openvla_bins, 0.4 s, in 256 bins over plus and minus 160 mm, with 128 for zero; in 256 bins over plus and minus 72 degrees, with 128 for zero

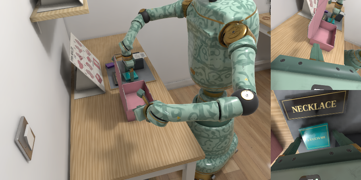R -39 -100 1454, 8 80 59, -33 -54 78, 110. L 19 80 974, -32 -2 95, 89 -33 30, 0. Base. Camera 819, -9 -79 -60

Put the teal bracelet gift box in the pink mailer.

128 129 128 128 128 128 181 128 128 128 128 128 128 0 128 128 128
